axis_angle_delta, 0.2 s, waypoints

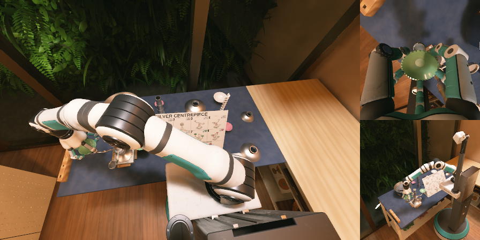R 332 611 220, 0 -1 -100, 2 -100 1, 78, tips 0 -48 146, 45 -14 146, 27 37 146, -28 38 146, -45 -15 147. Base. Camera 10 182 896, 52 -8 -85, -14 -99 0

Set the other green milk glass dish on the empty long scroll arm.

position: 0.0 0.2 -0.5; rotation: 0.61 -0.01 0.80 0.6; gripper: 6.3; thumb: 0.0 0.3 0.0; index: -0.4 0.0 0.0; middle: -0.2 -0.4 -0.1; ring: 0.2 -0.2 -0.1; little: 0.3 0.1 0.0
